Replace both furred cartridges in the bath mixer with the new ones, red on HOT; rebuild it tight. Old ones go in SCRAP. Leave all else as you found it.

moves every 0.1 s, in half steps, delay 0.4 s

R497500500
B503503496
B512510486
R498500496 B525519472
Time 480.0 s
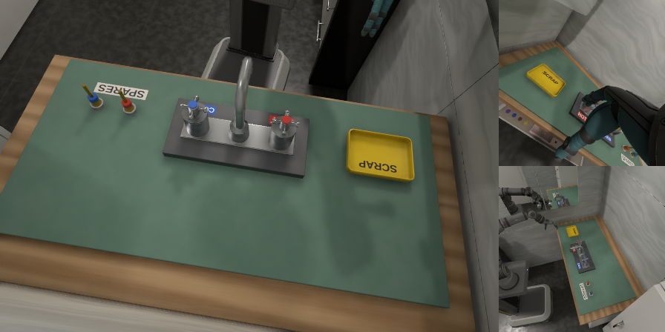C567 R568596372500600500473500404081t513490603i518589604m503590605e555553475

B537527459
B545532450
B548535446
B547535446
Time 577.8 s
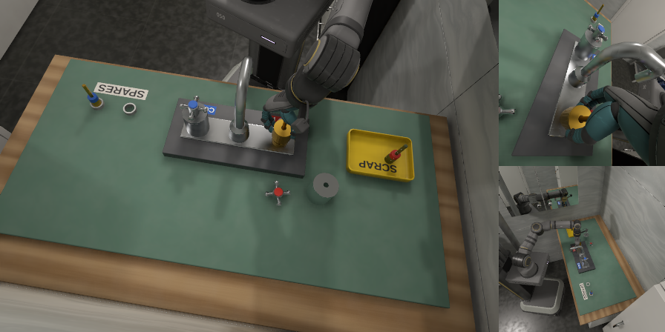C567 R527632326522594474437534570039t513514604i521565605m505566605e554575397

hold
hold
R497500500498494499500t502511498i499495499m500495499
R496500499498484499500t500501500i500500501m500499500
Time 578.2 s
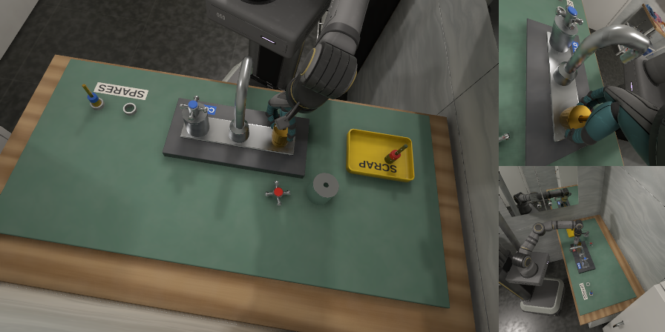C567 R527632326517594471453534581039t513514604i521565605m505566605e552574396

R496500499498454499500t500499500i500501500m500501500
R494500498500420500500t500499500i500501500m500502500
R494498495500388500500t500499500i500502500m500503500
R495498493500366500500t500498500i500502500m500503500e516464534
R495498493500354500500t499495500i500504500m500505500e509452536
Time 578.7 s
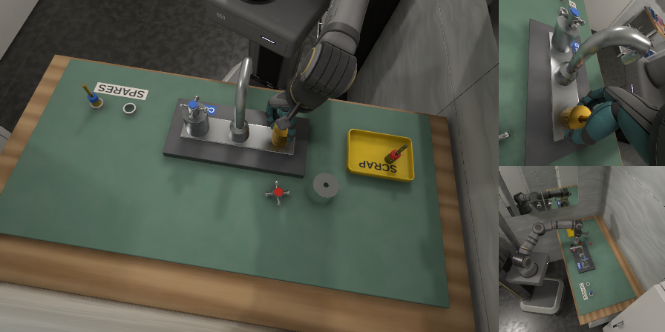C567 R527632326520594472446534577042t513512605i520567605m505566605e552573397

R498500496500348500500t499495500i500503500m500502500
R499500494500346500500t499497500
R499500494499346502500
R502498494499348502500t500501500
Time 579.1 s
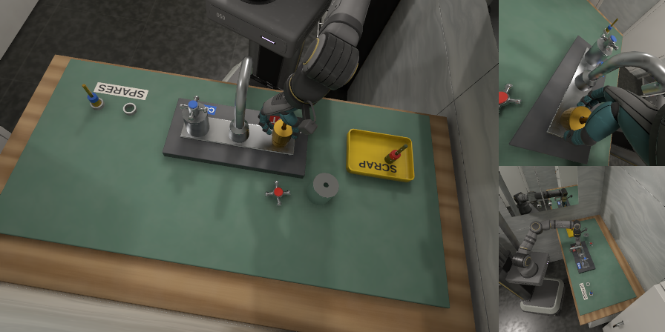C567 R526632325533594491410535525048t513510605i520569605m505570605e555568401

R504498495499348502500
R505498497500348500500
R505498497500346500500e435458494
R504498498498346499500e453480488
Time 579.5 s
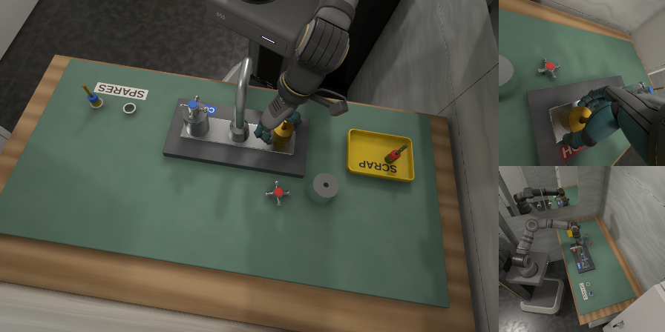C567 R527632325527594522428535440052t513507605i520571605m505571605e552559406

R506498499497346500500e471500482
R504498501498346499500e485514475
R503498503498346499500e488522470
R502498504498346499500e492530465
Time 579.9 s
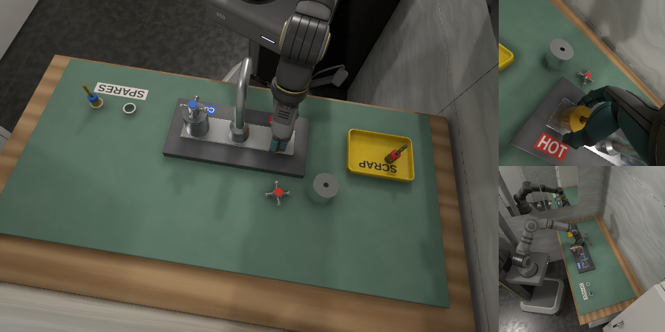C567 R527632325504594535489535407051t513507605i520571605m505571605e542552405

R502498507498346499500e495536465
R502498507498346499500e495540465
R501500508500346500500e497540466
R498500509500348500500e497540469
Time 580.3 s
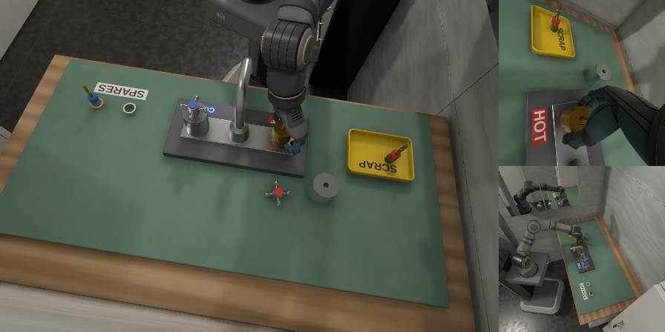C567 R527632325477594526564535431051t513507605i520571605m505571605e540555401

R497500507500348500500e499538473
R494498508500348500500e498530480
R495498506501352498500
R493500505501374498500
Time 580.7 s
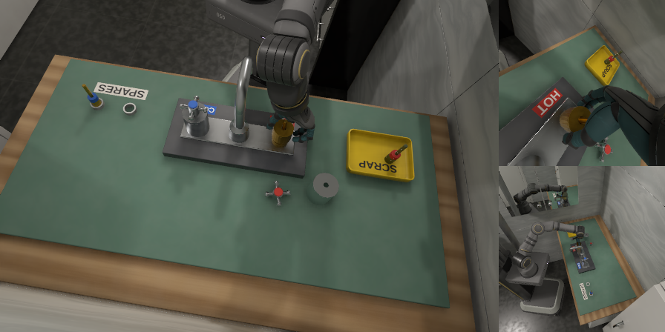C567 R527632326465594498594535504051t513507605i520571605m505571605e539561396

R495500503501400498500
R495502503500422500500e487490500
R496500502500442500500e472478500
R497498500
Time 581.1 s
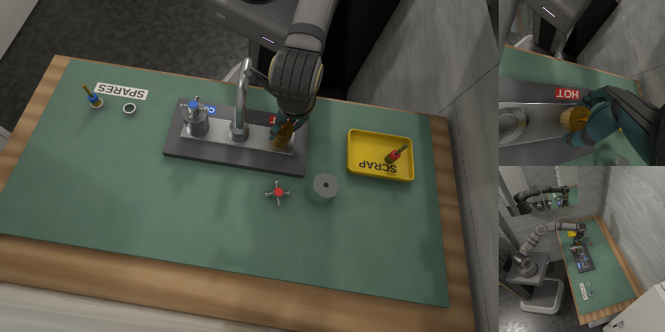C567 R527632326478594474561534572051t513507605i520571605m505571605e539565393

hold
hold
hold
hold
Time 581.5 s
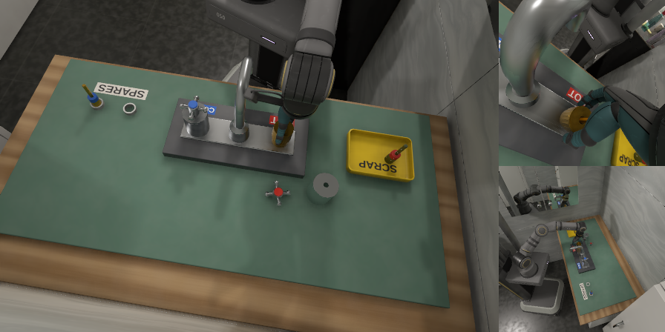C567 R527632326489594468530534589051t513507605i520571605m505571605e536563393

R499498502500502500500t500505500i500494500m500495501
R499498502500506500500t500511500i500489500m500489501
R499498502500508500500t500511500i500489500m500489500
R500498500500514500500t500504500i499499500m500499499e509506502
R500500500500542500500t501511498i498497499m500497498e516512500
R501500498500576500500t502519496i498493498m500493497
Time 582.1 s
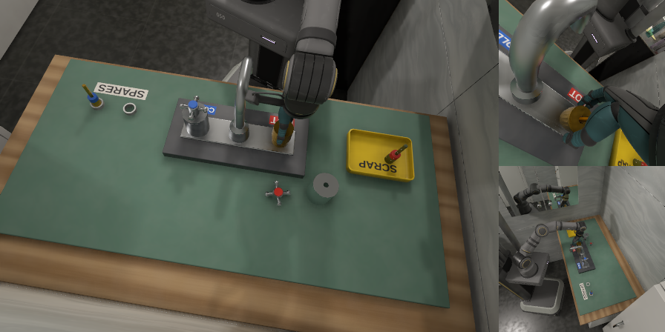C567 R527632326489594468529534589046t513510605i520568605m505568605e535562393

R503500497498612499500t503519496i499491499
R503498497498634499500t503521495i499489498m500489497e519502508
R504498495500646500500
R502498494500652500500t503520496
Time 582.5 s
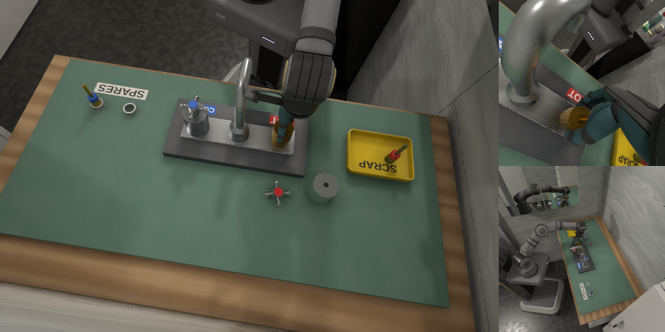C567 R527632326485594470541534585040t512513605i520566605m505566605e537564392

R501498493499654502500
R498498493499654502500
R497498495499654502500
R495498493500654500500
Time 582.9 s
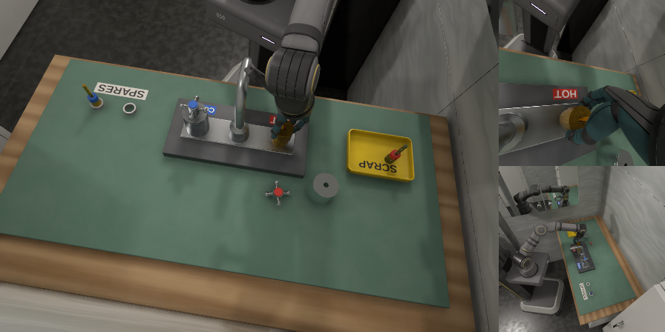C567 R527632326469594488587534536039t512514604i520565605m505566605e540564394

R494498495500654500500
R493498497500654500500
R491498498502654501500t504521496
R492498501502654501500
